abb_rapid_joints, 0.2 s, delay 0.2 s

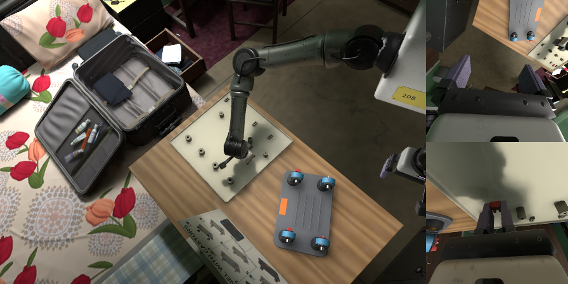R joints 21 70 -61 86 81 -67 -148, 312 -510 49, -28 10 -95, -34 -94 0, 17. L joints 106 16 -83 114 109 -94 100, 369 -18 526, 0 0 -100, 0 -100 0, 94. Torso joints 522. Base. Camera 753 -222 1299, -31 -33 -89, -48 87 -15
T_ROB_R: MoveAbsJ [21.1,69.6,-60.5,85.9,80.6,-67.3,-148.5], vmax, fine, tool0;
T_ROB_R: g_MoveTo 17.0;
T_ROB_L: MoveAbsJ [106.1,15.9,-83.0,113.8,108.8,-93.9,99.6], vmax, fine, tool0;
T_ROB_L: g_MoveTo 94.0;
Set_torso [522.5];
Set_base [0.0,0.0,0.0];

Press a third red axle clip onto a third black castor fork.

T_ROB_R: MoveAbsJ [16.0,79.7,-60.7,115.5,54.6,-55.3,-124.6], vmax, fine, tool0;
T_ROB_R: g_MoveTo 0.1;
Set_base [0.0,0.1,0.0];
